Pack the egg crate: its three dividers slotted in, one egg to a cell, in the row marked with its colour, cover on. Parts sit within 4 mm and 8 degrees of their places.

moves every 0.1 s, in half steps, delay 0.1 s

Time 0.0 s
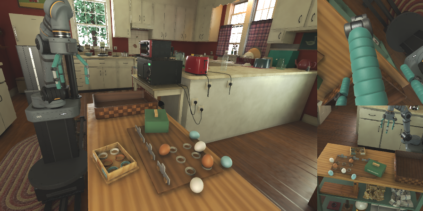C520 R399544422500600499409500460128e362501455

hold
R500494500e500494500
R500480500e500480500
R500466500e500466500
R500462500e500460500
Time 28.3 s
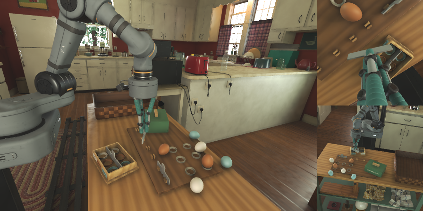C520 R487573380501600500542500409007e436471388

R452494474499538503500
R451504472500538500500
R452512474500538500500
R455518475499538503500
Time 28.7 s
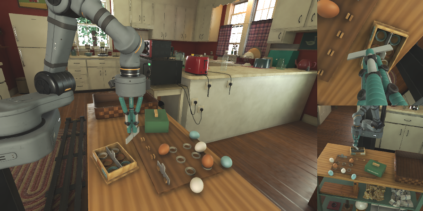C520 R477572375501600500514500401007e427468387

R457524476499538503500
R462532476498538501500
R466538481498538501500e494508492
R474540488500534500500
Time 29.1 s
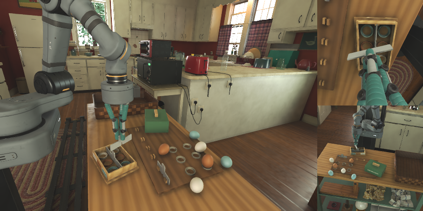C520 R468577369500600500485500401007e424467386

R485536492500528500500
R496522495498516501500
R499506498498506501500
hold
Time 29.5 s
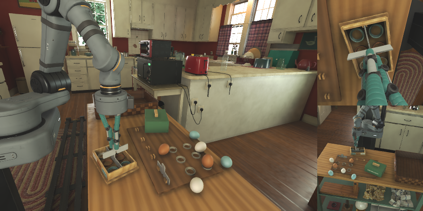C520 R464584368500600500465500406007e425469384

R498498501
hold
hold
R500522500
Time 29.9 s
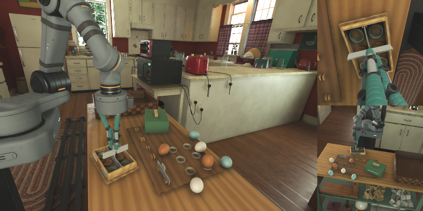C520 R464584368500600499465500406007e425469384

R499542498
R499544498
R498534501
R498530501
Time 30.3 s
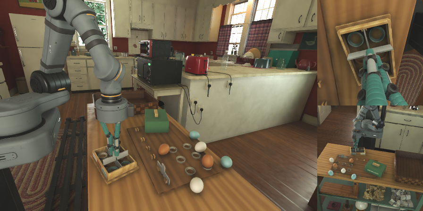C520 R464592367500600500465500406007e429472382

R500530500
R500520500
hold
hold
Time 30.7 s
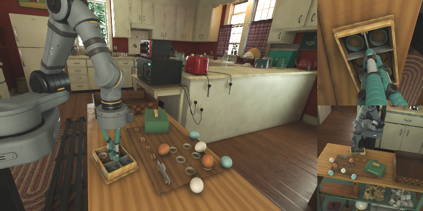C520 R464596368500600500465500406007e433474381

R500502500500500500513
hold
hold
R500500500
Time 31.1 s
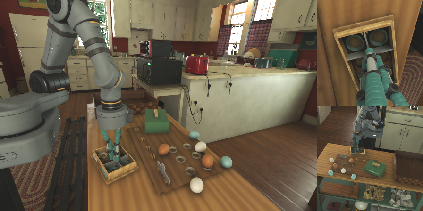C520 R464597368500600499465500406015e433474381

hold
hold
R500496500
R500482500
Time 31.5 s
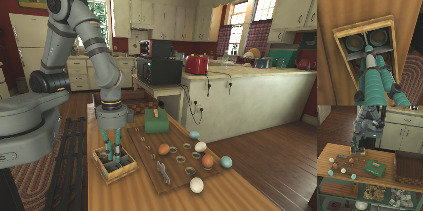C520 R464597368500600499465500406020e433474381

R502466499
R516458497500498500500
R534460492500494500503
R562470486501490502500
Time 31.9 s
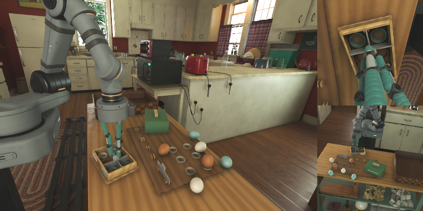C520 R466589367501600499466500406020e430471382

R584478480501486502503
R593486477502486499500
R595492476501486497500
R593496477502484499500
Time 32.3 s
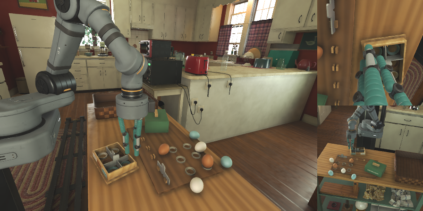C520 R484585363500600500475500403024e439473380

R593500477500484500500
R587506478499486498500
R577510481501488497500
R556514487501492497500
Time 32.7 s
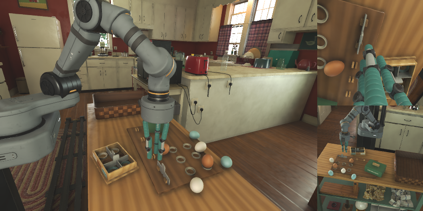C520 R503585358499600499486499401024e455480375

R533518491501494497500
R513512496
R504504500
hold
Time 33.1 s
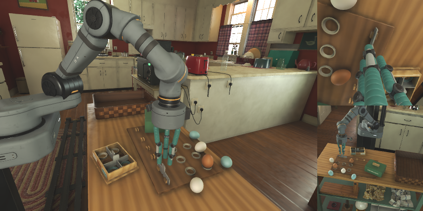C520 R509588356499600500490500401024e462484372

hold
R500516500
R499532498
R499534498
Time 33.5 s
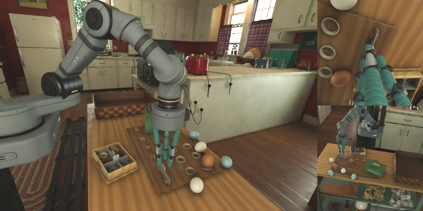C520 R509590356500600500490500401024e462484372

R498528501e503518501
R498518501
R500508500
R502502499
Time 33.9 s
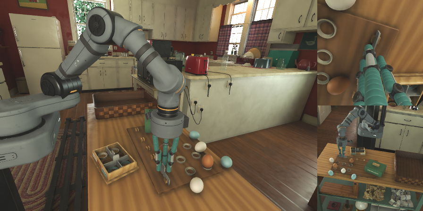C520 R509595356500600500490500401024e464488372

hold
hold
R500500500500500500475
hold
hold
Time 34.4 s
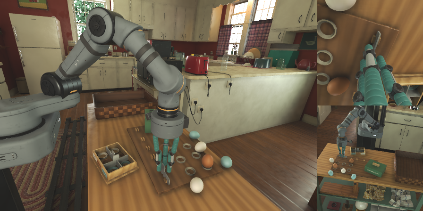C520 R509596356500600500490500401022e464488372

hold
hold
hold
hold
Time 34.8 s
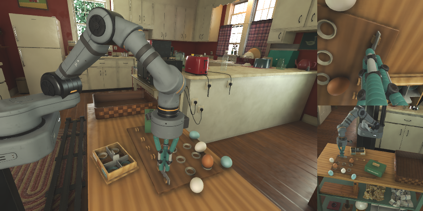C520 R509596356500600500490500401008e464488372

hold
hold
hold
R500480500500502500500
R498458501500508500500
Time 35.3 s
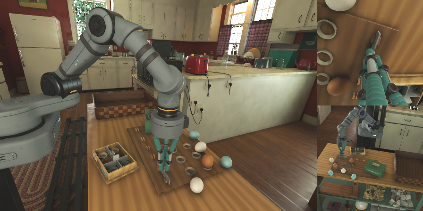C520 R509596356500600500490500401007e464488372

R492440502500520500500
R483432506500532500500
R470434512500538500500
R459442517501540502500
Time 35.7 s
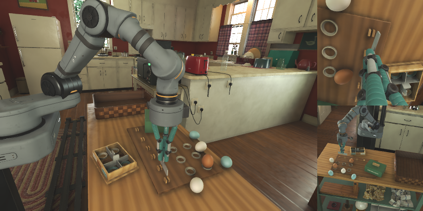C520 R508584356501600500476500403007e458482373

R448454521501540502500
R438464523499540503500
R432476524499540503500
R431484527501540502500
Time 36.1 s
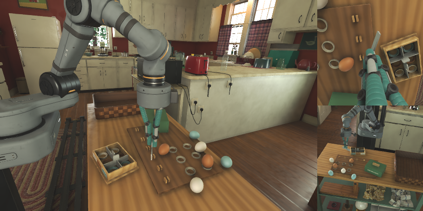C520 R497573361501600500448500415007e446474378

R431494527501538502500
R429500527499538503500
R429508527499538503500
R431512527501540502500
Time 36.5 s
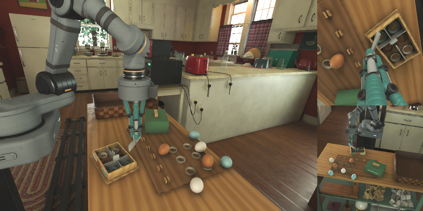C520 R482571367501600500425501434007e432470384

R432518524501540502500
R432522524499540503500
R436530524499538503500
R442538521501538502500
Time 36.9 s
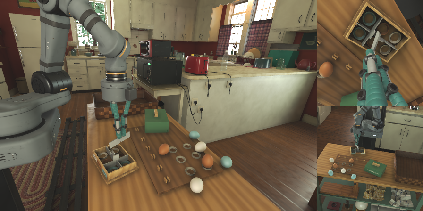C520 R467575372500600500409500459007e421467388

R459540515500534500500
R474536510500526500500
R487522506500514500500
hold
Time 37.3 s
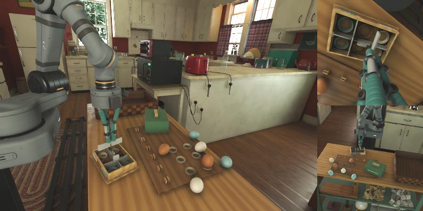C520 R457583376500600500402500482007e418467388

hold
R502500499
hold
hold
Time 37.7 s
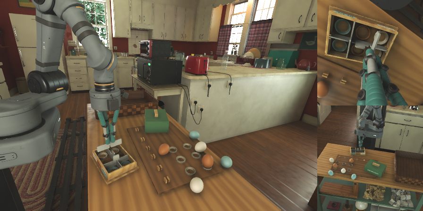C520 R457584376501600500401500484007e418467388

R500520500
R501538502499500503500
R503542501
R502536499
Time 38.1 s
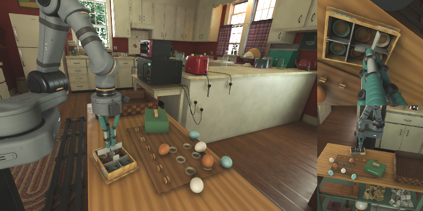C520 R457590376499600500401499484007e422469387

R498532501
R498528501
R500516500
hold
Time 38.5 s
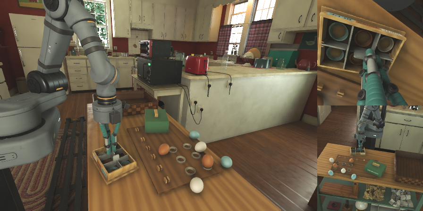C520 R457596376499600500401499484007e428472386

R500502500
hold
R500502500500500500500
hold
hold
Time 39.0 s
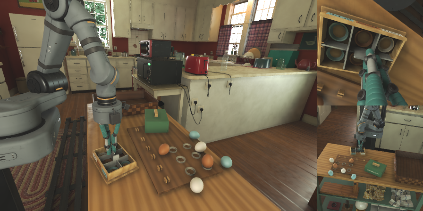C520 R457596376500600500401500484007e428472386

hold
R500500500
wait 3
R500500500500500500513
hold
hold
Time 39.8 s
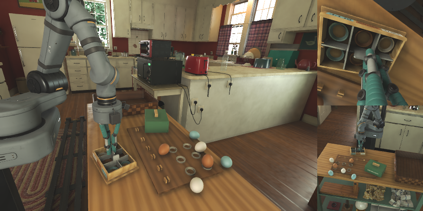C520 R457596376500600500401500484009e428472386

hold
R500498500
R500482500
R504464500500500500504
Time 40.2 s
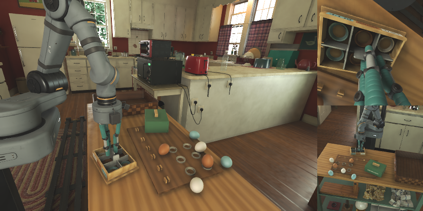C520 R457596376500600500401500484020e428472386

R526458499500496500500
R554464496498492501511
R582472496496490502500
R601480494496488502509
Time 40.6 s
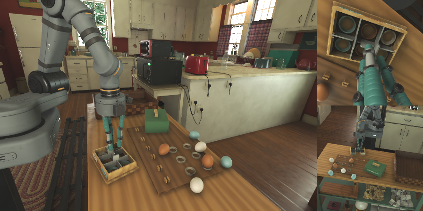C520 R463588376500600499402500481028e426470387

R608486495496488500500
R610488494497488499510
R610490494497488499500
R612492493497486499510
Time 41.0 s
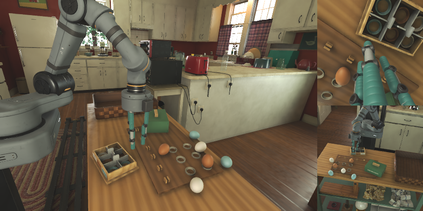C520 R485584375498600496404497473041e441474386

R610494494497486499500
R610494494496488497505
R610494494496488497500
R610496494496486497500
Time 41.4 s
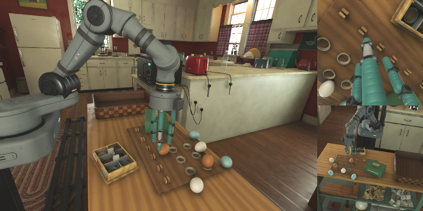C520 R509582373498600493407496464053e458481385

R612500493497486499500
R611500491497488499500
R607504491496488497500
R599506493498488496500
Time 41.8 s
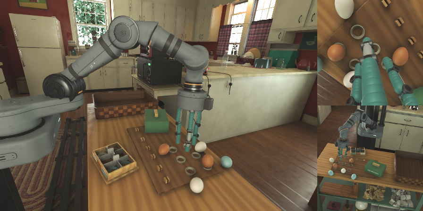C520 R533582371498599489411493455053e477493381

R578510496499490498500
R555514494499492498500
R530512497
hold
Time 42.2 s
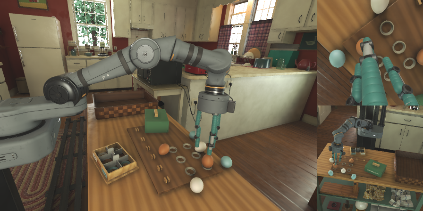C520 R549584369499599487414492449053e491506377

hold
hold
hold
R501516497500500500491
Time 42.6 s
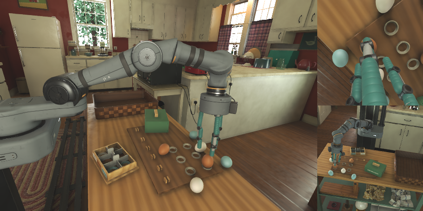C520 R551584369500599487414493449053e492507377

R502530495501500497486
R502534495
R500526496500500500500
R501518497
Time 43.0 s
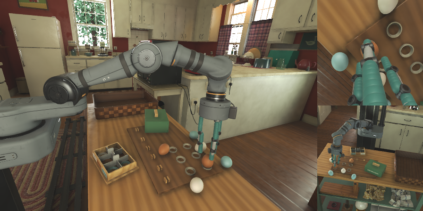C520 R551589369501599488414494449042e492508377

R503510496
hold
hold
R500500500500500500492
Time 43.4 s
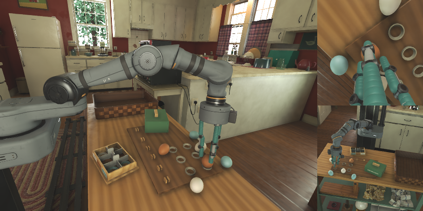C520 R551592368500599488414494449039e493509376

hold
hold
hold
hold
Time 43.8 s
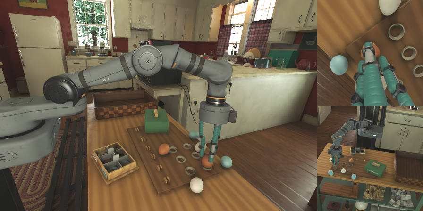C520 R551592368500599488414494449033e493509376

hold
R492486502500500500497
R477470502500502500500
R445464506500504500500e448446521
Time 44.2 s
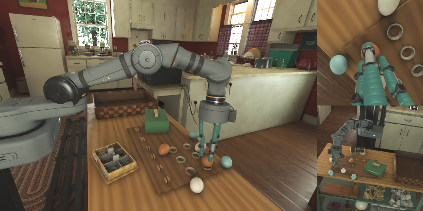C520 R550590368500599488414494449033e492508377

R415468508500506500500
R397474512498508501500
R392478510498508501500
R391482508499508503500
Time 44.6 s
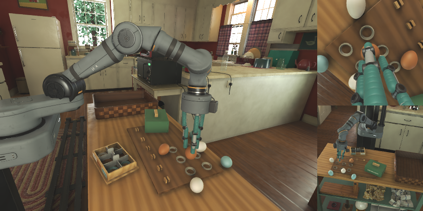C520 R532584370501599488412495453033e478495382

R391484508499508503500
R392486510499508503500
R392488510499508503500
R393488509499508503500
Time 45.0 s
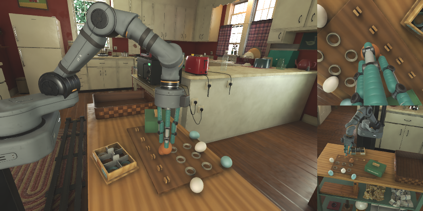C520 R508581372500599488409495458033e458482386

R392490510499508503500
R392492510499508503500
R392494510499508503500
R397498507499506503500
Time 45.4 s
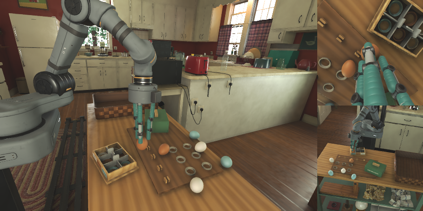C520 R485579375500599488407496463033e439473389

R406504507500506504500
R427508506500506504500
R453512505499504503500
R477510502
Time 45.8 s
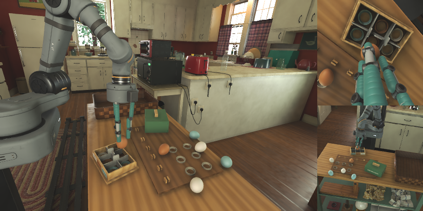C520 R467580376499599488406495467033e424469391

hold
hold
hold
hold
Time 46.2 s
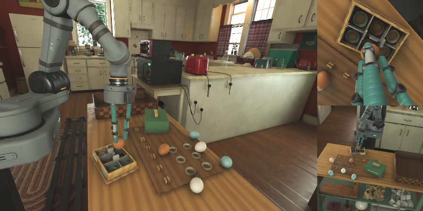C520 R466581376498599488406494467033e423468391

R500516500498500501500
R500534500496500500500
R500540500496500500500
R500534500
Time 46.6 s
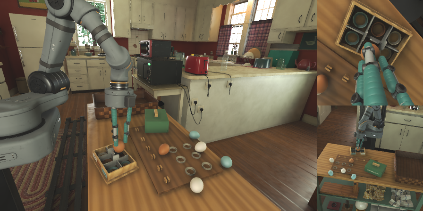C520 R466586376497599486406493468033e426470392

R500530500
R498526501500500500500
R498518501
R500508500
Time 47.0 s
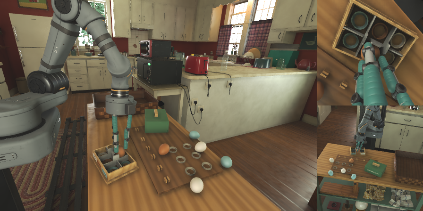C520 R466592377497599485406493468033e431472391

hold
R500502500500500500504
hold
R500500500
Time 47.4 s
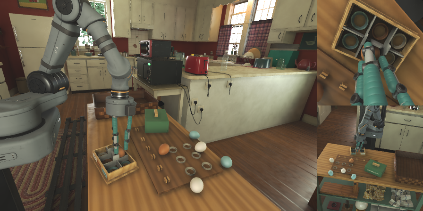C520 R466593376497599485406493468035e431473391

hold
hold
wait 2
R502480499501498497500
R507464501505496496507
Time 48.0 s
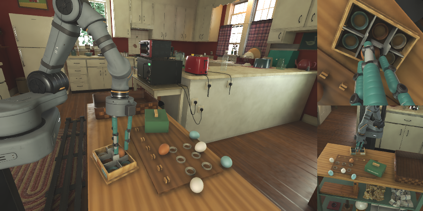C520 R466593376497599485406493468037e431473391

R524466499513488489500
R545478501520480482513
R555488498523476478500
R557494499521476479506
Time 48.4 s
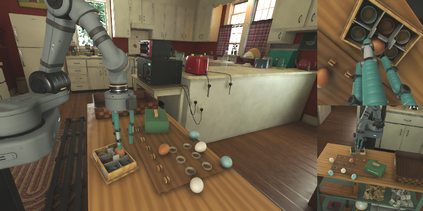C520 R471586377506600494409504459050e426470389

R559498498521476479500e512512470
R560500500523476478509
R556502502525476477500
R558504501524476475500
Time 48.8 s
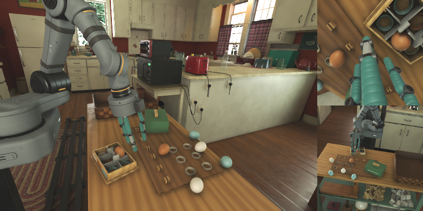C520 R483585377521597512419524446060e429472383

R558506501522476476500
R557506504522476476500
R556508506523476478500
R554510507523476478500
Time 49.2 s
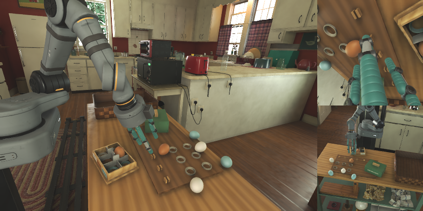C520 R495586377532589533436546439063e436478373

R545514510521480479500
R532516511518484482500
R516510510510490489500
hold
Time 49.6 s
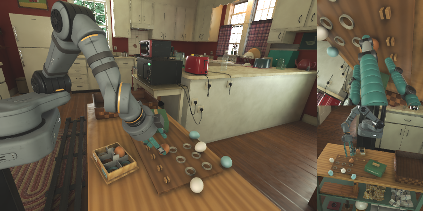C520 R505589379538578550453563438063e445488364

hold
hold
R500502500
hold
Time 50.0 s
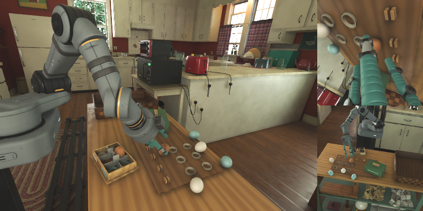C520 R505590379539576552455565438063e445489363

hold
hold
R505512511501498502495
R511524519499496503490
